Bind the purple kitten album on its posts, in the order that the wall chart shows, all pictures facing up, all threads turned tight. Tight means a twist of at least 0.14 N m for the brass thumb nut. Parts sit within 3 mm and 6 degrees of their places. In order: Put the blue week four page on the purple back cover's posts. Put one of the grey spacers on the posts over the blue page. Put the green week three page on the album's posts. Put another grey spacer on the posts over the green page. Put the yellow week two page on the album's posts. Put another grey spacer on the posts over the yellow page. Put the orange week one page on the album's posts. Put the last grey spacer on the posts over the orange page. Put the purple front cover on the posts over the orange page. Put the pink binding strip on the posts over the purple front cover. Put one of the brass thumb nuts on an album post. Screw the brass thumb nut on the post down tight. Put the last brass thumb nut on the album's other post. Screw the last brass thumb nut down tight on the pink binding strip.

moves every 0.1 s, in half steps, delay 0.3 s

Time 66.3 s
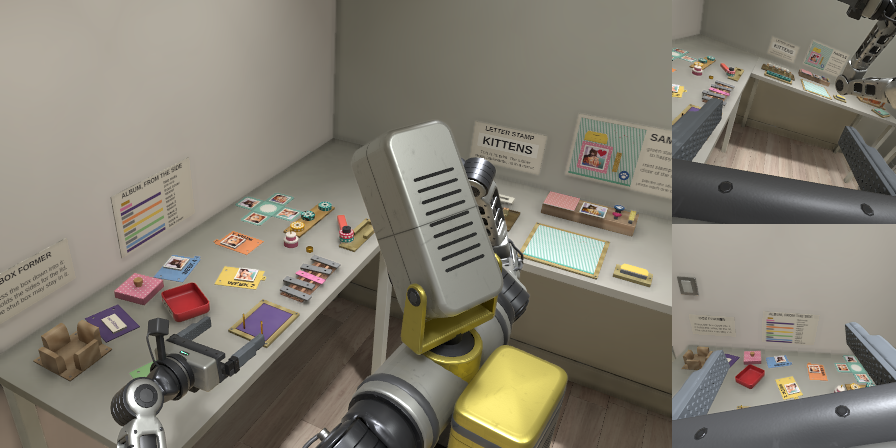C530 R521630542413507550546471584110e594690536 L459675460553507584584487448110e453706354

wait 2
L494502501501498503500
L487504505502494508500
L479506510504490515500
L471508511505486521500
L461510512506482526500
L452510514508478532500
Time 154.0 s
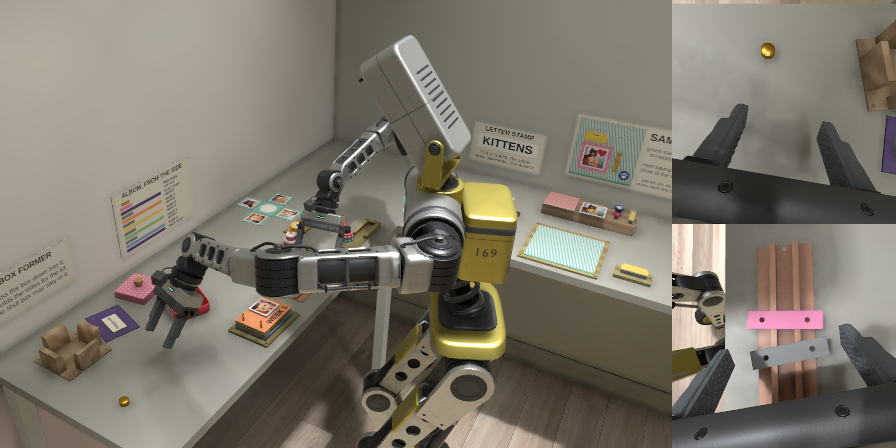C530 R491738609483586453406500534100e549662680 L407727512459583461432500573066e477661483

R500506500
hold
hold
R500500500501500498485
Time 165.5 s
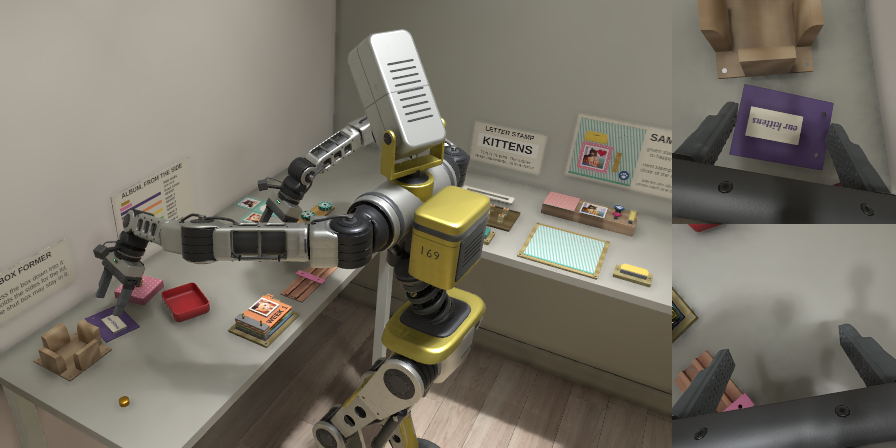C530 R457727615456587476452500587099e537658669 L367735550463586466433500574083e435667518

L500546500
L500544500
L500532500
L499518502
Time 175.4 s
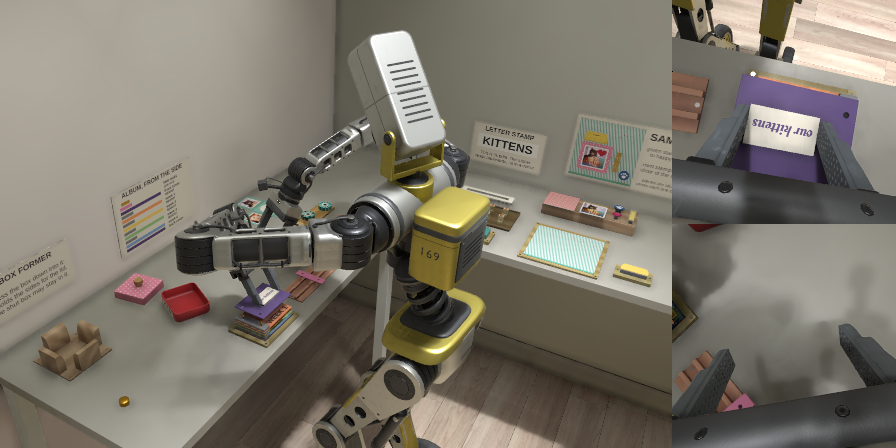C530 R457727615456587476452500587099e537658669 L463733559543587475449500414064e436664505

L500514500
L499516502
L499514502
L500510500
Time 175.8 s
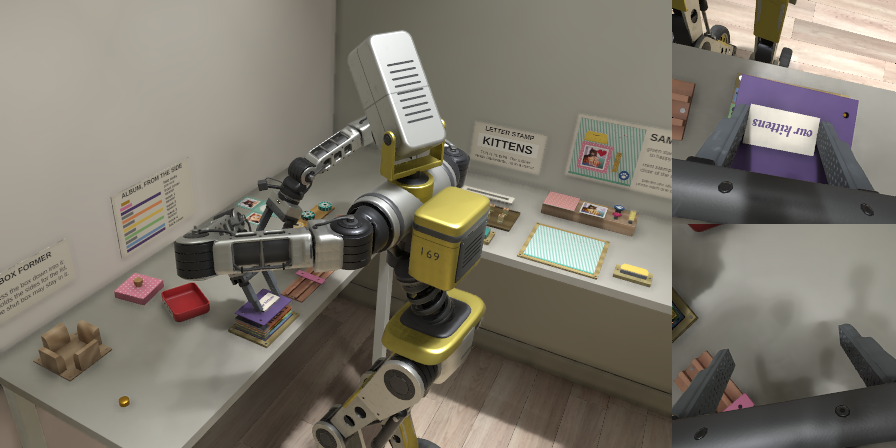C530 R457727615456587476452500587099e537658669 L464735556543587475449500414064e436665502

L500506500
hold
hold
hold
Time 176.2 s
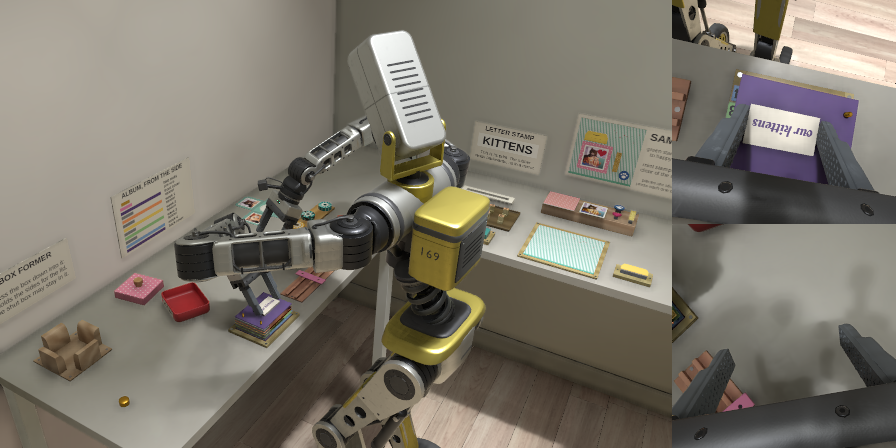C530 R457727615456587476452500587099e537658669 L463738556543587475449500414064e436666502

L500500500500500500512
hold
hold
hold
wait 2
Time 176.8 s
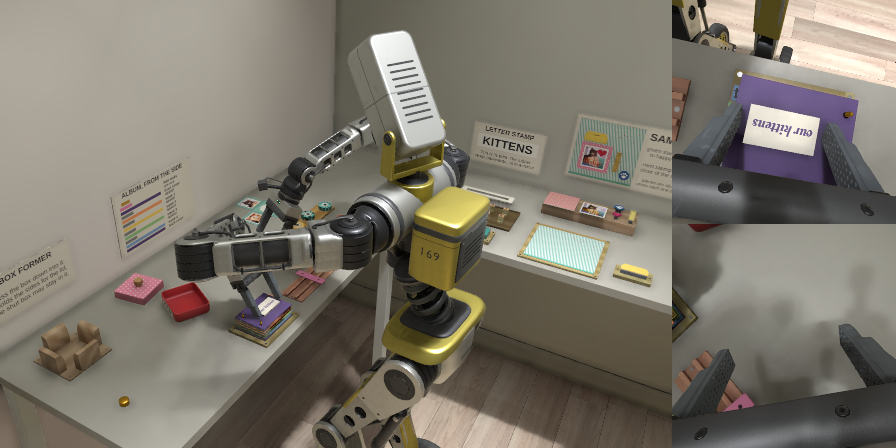C530 R457727615456587476452500587099e537658669 L463738556543587475449500414076e436666502

R508500496500496500500 L499486502
R521500490499490502500 L494470508e498480506
R543500479498478503500 L478454529
R566502467497468505500 L458448551
R578502463495464504500 L441464569
R579504462495462504508e541508518 L433486581
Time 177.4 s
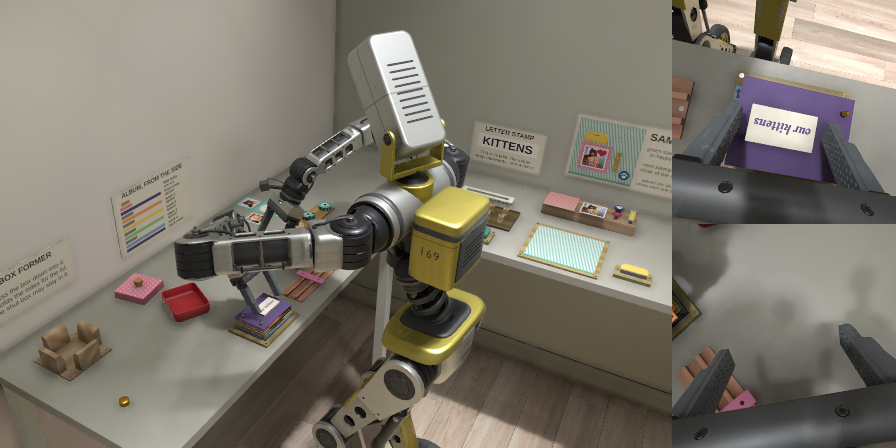C530 R460727614457586473447499585099e540659671 L462734558543587475449500414076e436663504

R576516462495462504500e536510517 L432498582
R572528464495466504500e533520512 L437500576
R554526474496476502500e520516509 L456502555
R532518485497486501500 L475504529
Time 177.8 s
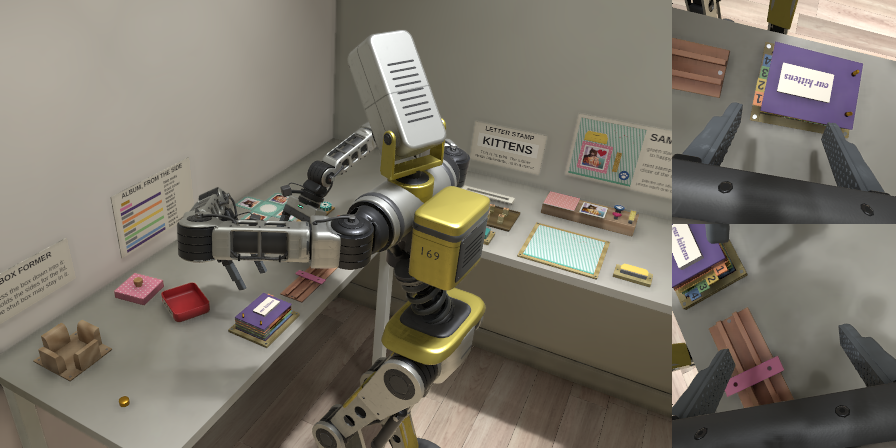C530 R475728606462584461428500569101e547660674 L451727571543586475449500414076e435662515

R512504493 L487500513
R504502498498498499500
hold
hold
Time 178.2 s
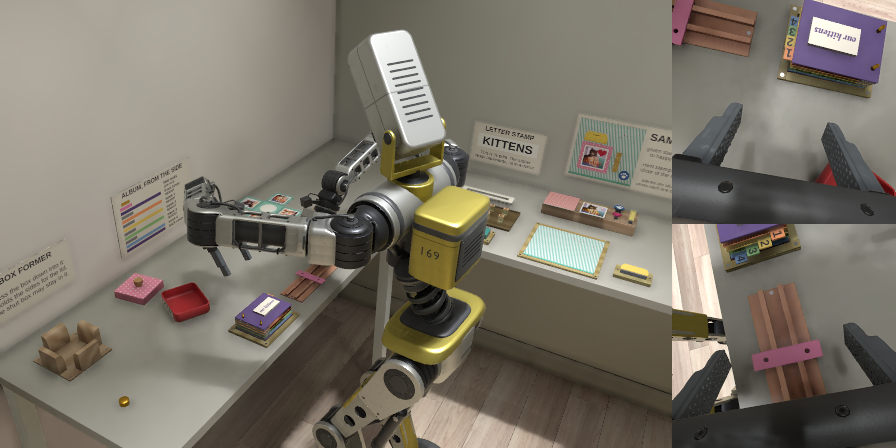C530 R487732601468582452416499555107e551663676 L441727583543586474449500414076e437663529

hold
hold
hold
hold
hold
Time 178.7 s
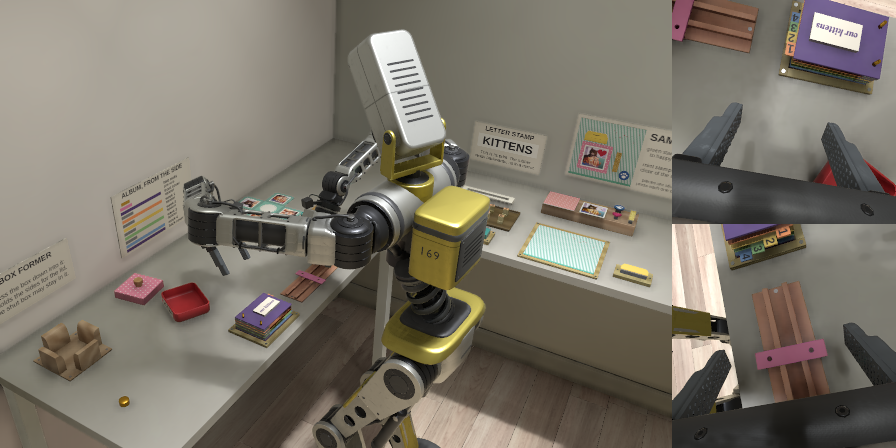C530 R487732601469582451416500554107e552664676 L441727584543587475449500414076e437664530

R499506497502498501493
R499514494
R499528497
R498540499
R500546500
R500546500
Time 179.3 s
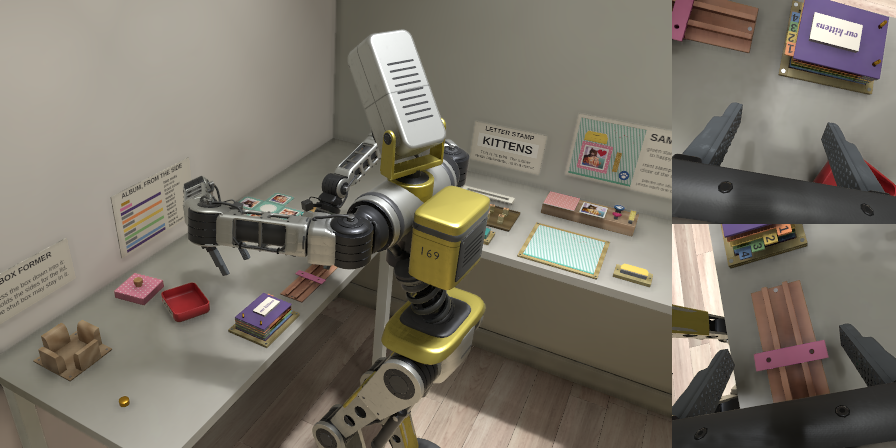C530 R487736600469582452415499553100e550666676 L441727584543587475449500414076e437664530

R500534500
R500518500
hold
hold
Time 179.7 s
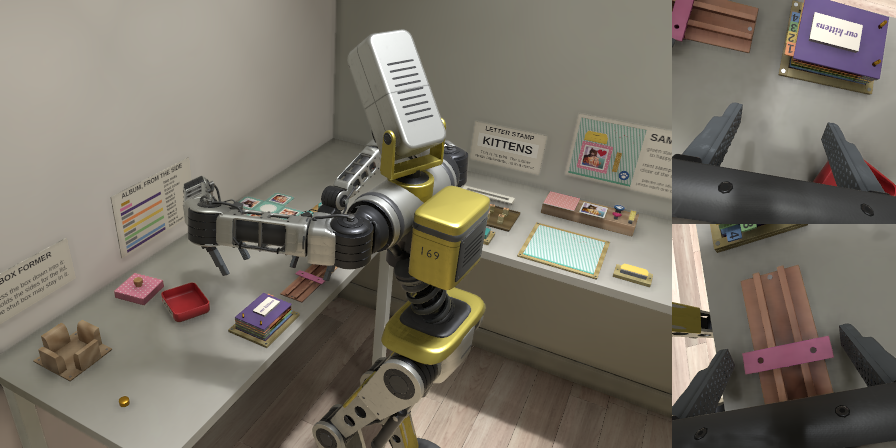C530 R487744600469582452415500553100e549670675 L441727584543587475449500414076e437664530

R500500500
hold
R500500500500500500485
hold
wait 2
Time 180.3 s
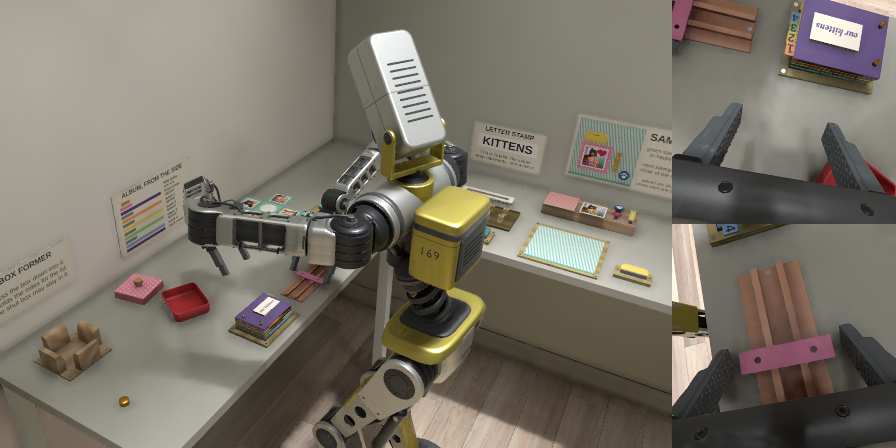C530 R487746600469582452415499553100e549672675 L441727584543587475449500414076e437664530

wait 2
R500488500
R500472500
R498442496e501462503
R495418489e494448501
R480424465
